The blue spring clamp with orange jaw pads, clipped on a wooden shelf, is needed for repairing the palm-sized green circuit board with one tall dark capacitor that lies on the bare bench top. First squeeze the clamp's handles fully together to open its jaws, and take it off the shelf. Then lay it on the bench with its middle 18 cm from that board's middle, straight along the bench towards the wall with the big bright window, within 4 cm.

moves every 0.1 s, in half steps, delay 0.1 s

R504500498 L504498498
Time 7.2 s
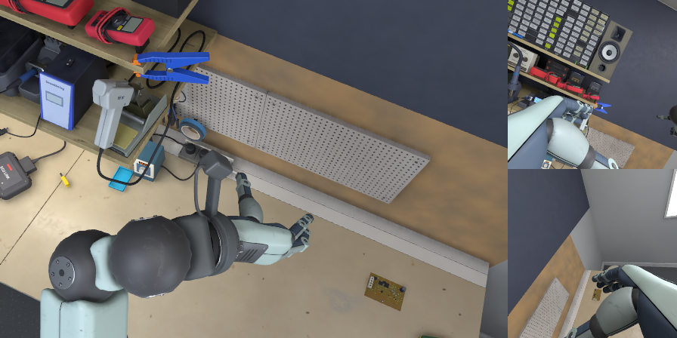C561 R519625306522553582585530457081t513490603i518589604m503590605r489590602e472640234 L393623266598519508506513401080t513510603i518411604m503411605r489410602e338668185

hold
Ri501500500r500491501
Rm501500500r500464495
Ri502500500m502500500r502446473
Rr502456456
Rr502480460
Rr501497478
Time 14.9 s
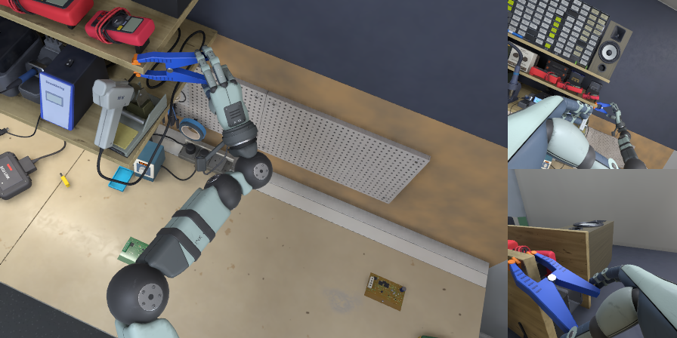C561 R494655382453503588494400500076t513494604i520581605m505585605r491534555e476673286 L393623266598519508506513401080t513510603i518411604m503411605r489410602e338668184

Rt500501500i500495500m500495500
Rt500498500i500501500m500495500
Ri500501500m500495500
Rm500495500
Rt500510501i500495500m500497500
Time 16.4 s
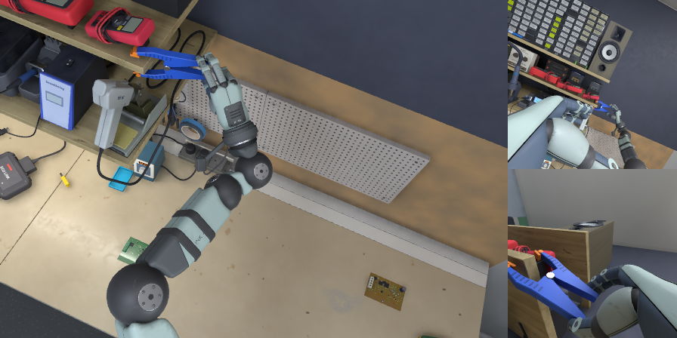C561 R494655382453503588494400500041t513513605i519568605m505565604r491534550e476673286 L393623266598519508506513401080t513510603i518411604m503411605r489410602e338668184

Rt502527493i499481496m499486497r500501498
Rt502525494i499484497m499489497
Rr500501498
hold
hold
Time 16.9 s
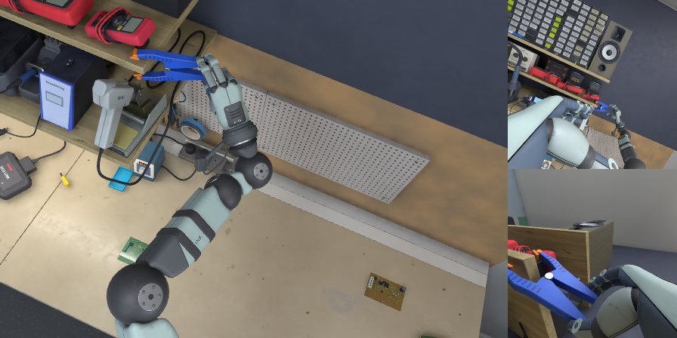C561 R494655382453503588494400500042t512510605i519566605m505563605r491535547e476673286 L393623266598519508506513401080t513510603i518411604m503411605r489410602e338668184

hold
R512498494
R523498488
R538500483
R551500476
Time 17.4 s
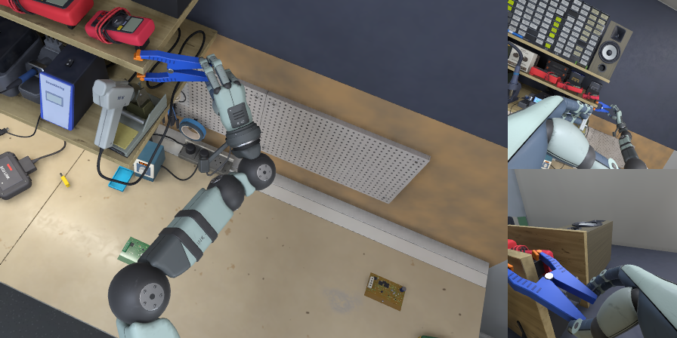C561 R496655381453503588494400500042t512510604i519566605m505563605r491536547e477672286 L393623266598519508506513401080t513510603i518411604m503411605r489410602e338668184

R568504470496504502500
R578514464491508505500
R575536462486510507500
R566560462481512507500
R552576465479512506500
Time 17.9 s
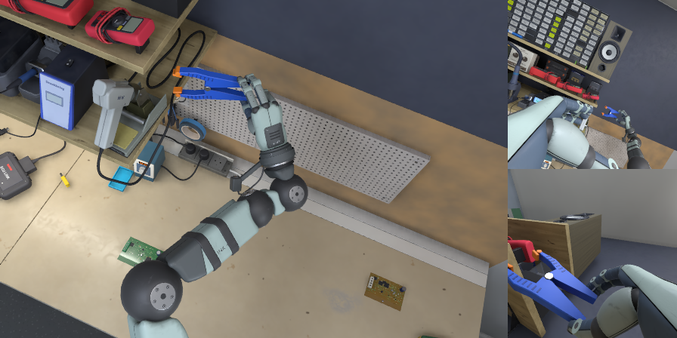C561 R514660373458507590497400507042t512510604i519566605m505563605r491536547e481672287 L394623266598519508506513401080t513510603i518411604m503411605r489410602e338668184

R541584466479512506500
R533590468479510506500
R526594471479510506500
R518596473479510506500
R509598473478510505500
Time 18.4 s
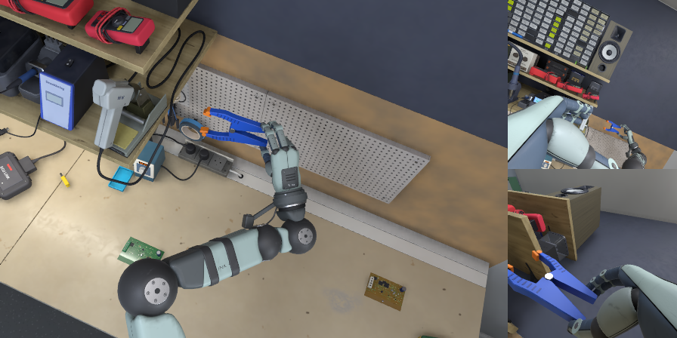C561 R526684365467524591505404527042t512510604i519566605m505563605r491536547e478677289 L393623266598519508506513401080t513510603i518411604m503411605r489410602e338668185

R501596475476510506500t504526494m500490497
R494596476476508506500
R491598478476508506500
R489596479476510506500
R487598475476510506500
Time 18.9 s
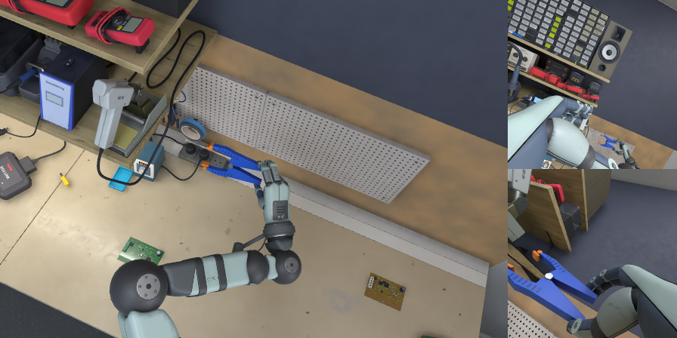C561 R526713358473542586513413547042t513510605i519566605m505563605r491536547e473686291 L393623266598519508506513401080t513510603i518411604m503411605r489410602e338668185

R486596473476508506500
R485596474476508506500
R483596475474508506500
R481596472475508508500
R477594469475510508500
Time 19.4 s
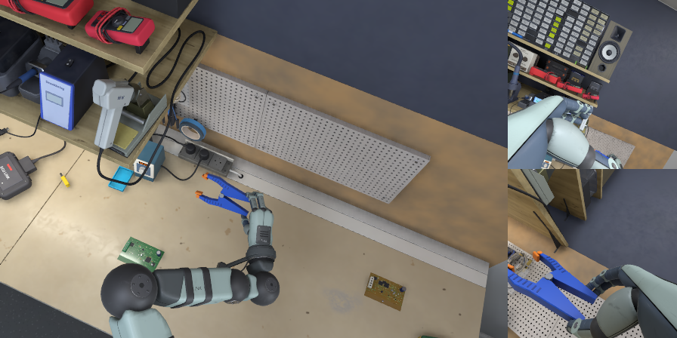C561 R521741351477560576522427565042t513510604i519566605m505563605r491536547e468693291 L394623266598519508506513401080t513510603i518411604m503411605r489410602e338668184

R478590466474510511500
R476592465473510514500
R473592464472510512500
R473590464472510512500
R472590463471512513500
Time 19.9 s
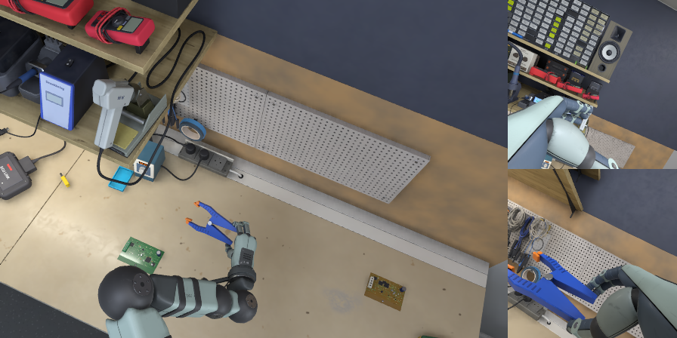C561 R514767342477575561536448578042t513510604i519566605m505563605r491536547e467696291 L393623266598519508506513401080t513510603i518411604m503411605r489410602e338668184

R471590461472512515500
R470590459473512514500
R470588459472512512500
R471588461471512513500e497528504
R472590463471512513500e492538502
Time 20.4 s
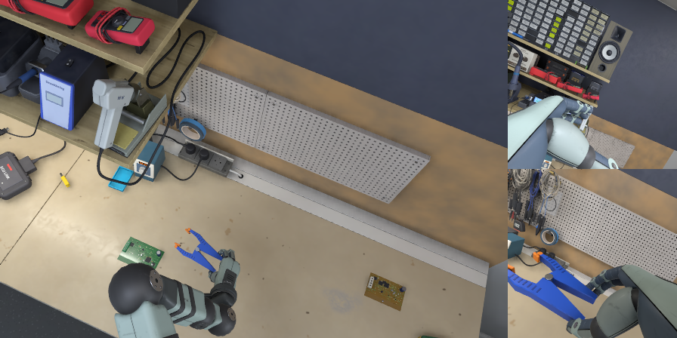C561 R506793331473586542550475583042t513510604i519566605m505563605r491536547e471699293 L393623266598519508506513401080t513510603i518411604m503411605r489410602e338668184

R474586466474512511500e500538504
R480580474478512509500e505540504
R489566483485506506500t501527494m500490498
R495550491492502502500
R501526497496502502500
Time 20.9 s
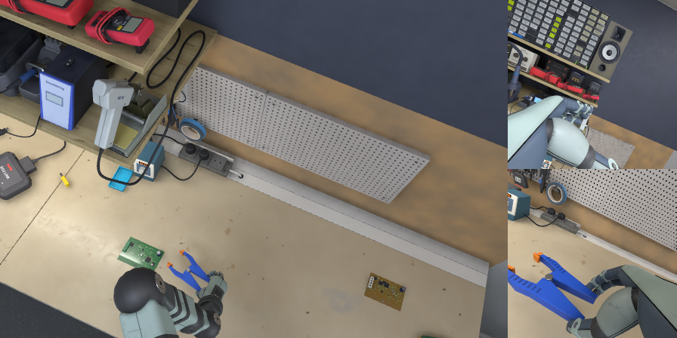C561 R499816323468591525559498581042t513510604i519566605m505563605r491536547e471710294 L393623266598519508506513401080t513510603i518411604m503411605r489410602e338668184

R502506499
R502498499500500500500
hold
R501500497
R503514496501500502500
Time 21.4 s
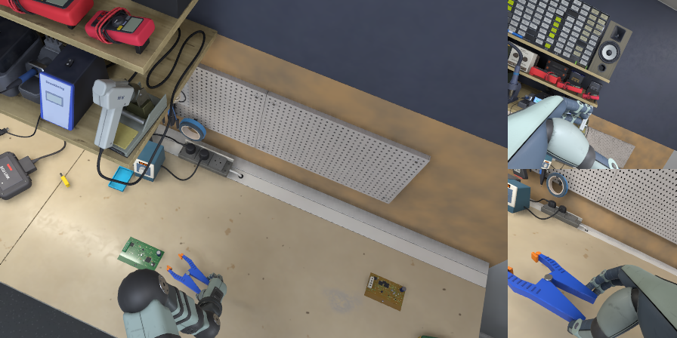C561 R499819322468592524560500580042t512510604i520566605m505564605r491536547e472712294 L393623266598519508506513401080t513510603i518411604m503411605r489410602e338668184

R505532497504500503500
R505546497505498506500t504526494
R505552497505498506500
R505548497
R504538498
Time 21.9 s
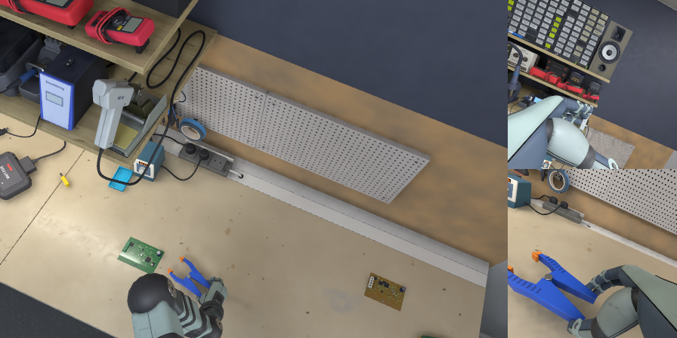C561 R499829322465590526559500581042t513510604i520566605m505563605r491536547e476722294 L393623266598519508506513401080t513510603i518411604m503411605r489410602e338668185

R501526497
R501516497
R501510497
hold
R502506499t503530492i499483496m499489497
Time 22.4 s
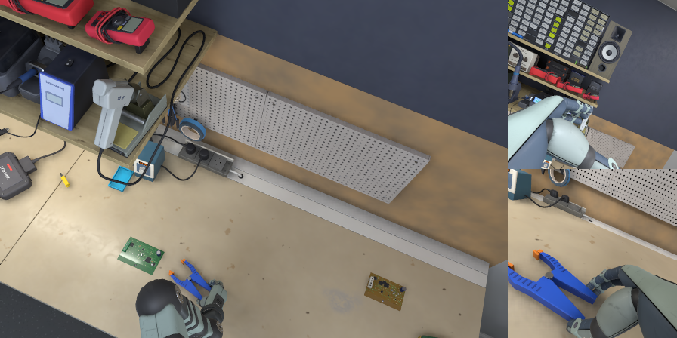C561 R500835322465590527559499581041t513510604i519566605m506563605r491536547e478728294 L393623266598519508506513401080t513510603i518411604m503411605r489410602e338668185

Rt503533491i499481496m499487497
R501504497t503537488i499480495m499486496
hold
Rt500517497i500498500m500502500
Rt495483499i500509501m501513501
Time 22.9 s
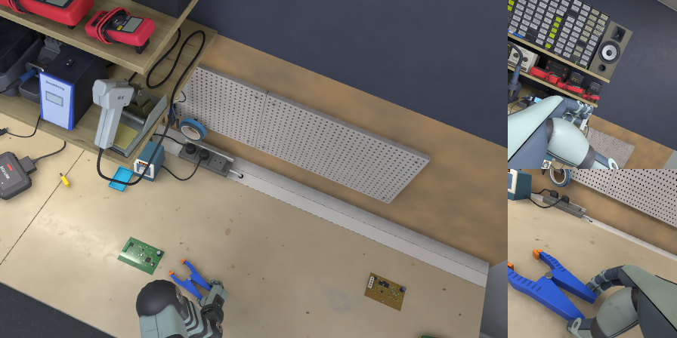C561 R500835322465590527559499581041t514511604i520565605m505563605r491536547e479729294 L393623266598519508506513401080t513510603i518411604m503411605r489410602e338668185

Rt494480499i501514500m501514502
Rt494484497i501515498m501514500
R502504499t495486493i501514496m501515498
Rt495486491i501514496m500515498e494506496
Rt498488492i502514495m499515497
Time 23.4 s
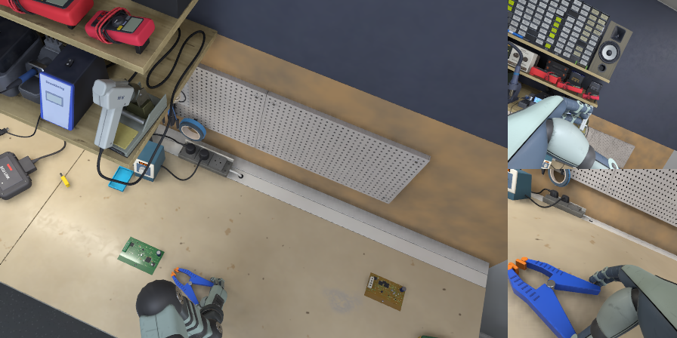C561 R500836322465590527559499581081t507484601i522586604m508585605r491536547e479729294 L393623266598519508506513401080t513510603i518411604m503411605r489410602e338668185

Rt500498499m498515495
Rt501504503i501507497m498514494
Rt501506504i498505497m498508497
Rt500504502i497503498m498502500
Rt500504502i497502499m498499502
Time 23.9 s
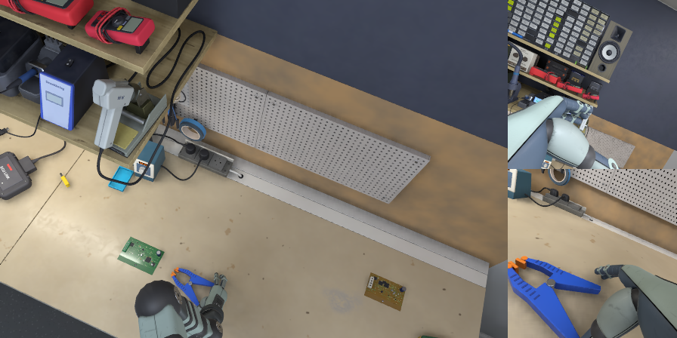C561 R500836322465590527559499581081t506477597i523602598m506608599r491536547e478729293 L393623266598519508506513401080t513510603i518411604m503411605r489410602e338668185

Ri498501500
hold
Rt500501501m499499501
Rt500501501
R500498500
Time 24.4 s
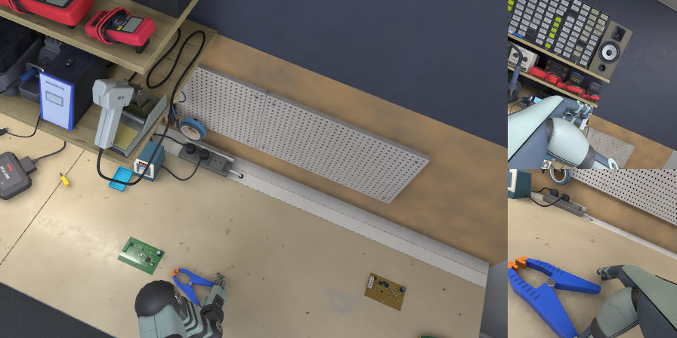C561 R500836322465590527559500581081t506481599i520603597m504607601r491536547e478729293 L393623266598519508506513401080t513510603i518411604m503411605r489410602e338668185

hold
hold
R501500497
hold
R501490497
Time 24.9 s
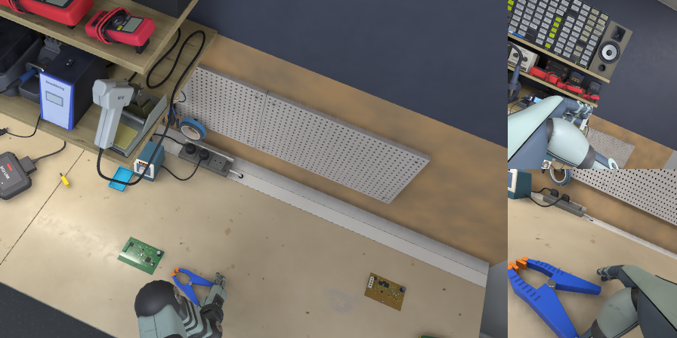C561 R499836322465590527559500581081t506482599i520603597m503607601r491536547e478729293 L393623266598519508506513401080t513510603i518411604m503411605r489410602e338668185

R504474498
R505458497501500502500
R508444494
R511432490
R516424487e475444499
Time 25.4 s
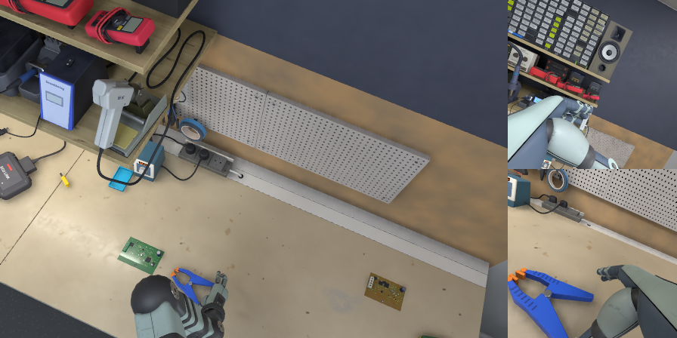C561 R500828321464589527559500581081t506482599i520603597m503607601r491536547e476722295 L393623266598519508506513401080t513510603i518411604m503411605r489410602e338668185

R518424486e470446495
R518430486e471456492
R518442486e470472490
R514456488e475484490
R510472493e485492492
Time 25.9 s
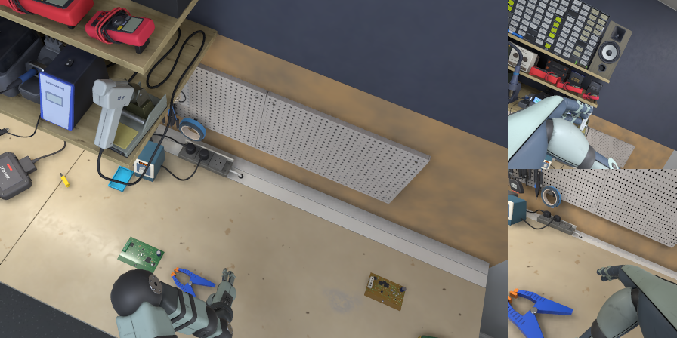C561 R505808318464589527559500581081t506482599i520603597m503607601r491536547e469709293 L393623266598519508506513401080t513510603i518411604m503411605r489410602e338668185

R505486497e496494497
Re497500499
hold
hold
hold
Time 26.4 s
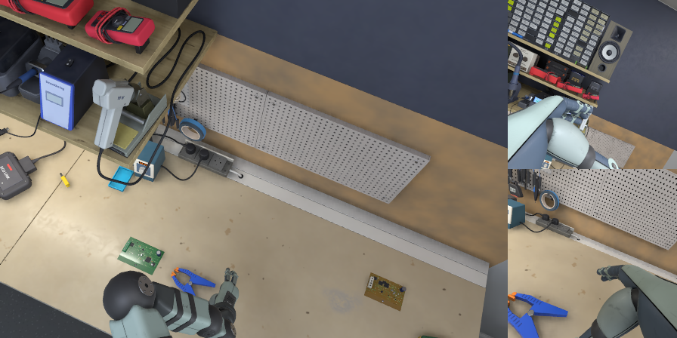C561 R506805317464589527559500581081t506482599i520603597m503607601r491536547e467708292 L393623266598519508506513401080t513510603i518411604m503411605r489410602e338668185

hold
hold
hold
hold
hold
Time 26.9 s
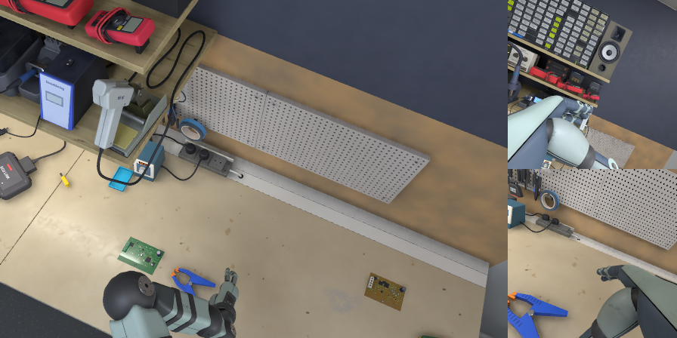C561 R506805317464589527559500581081t506482599i520603597m503607601r491536547e467708292 L393623266598519508506513401080t513510603i518411604m503411605r489410602e338668185

hold
hold
hold
hold
hold
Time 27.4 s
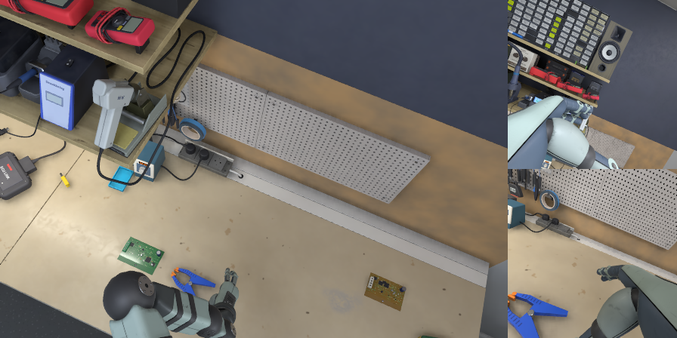C561 R506805317464589527559500581081t506482599i520603597m503607601r491536547e467708292 L393623266598519508506513401080t513510603i518411604m503411605r489410602e338668185

hold
hold
hold
hold
hold
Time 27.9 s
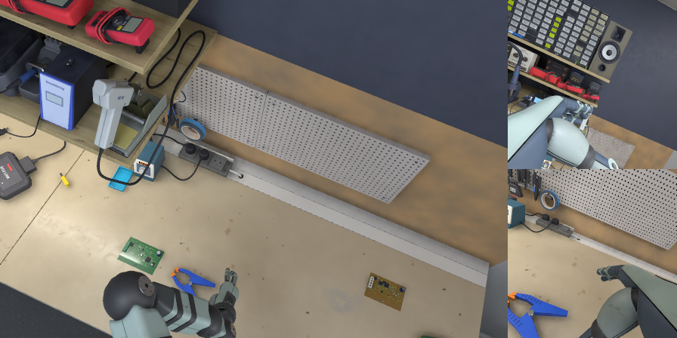C561 R506805317464589527559500581081t506482599i520603597m503607601r491536547e467708292 L393623266598519508506513401080t513510603i518411604m503411605r489410602e338668185

done
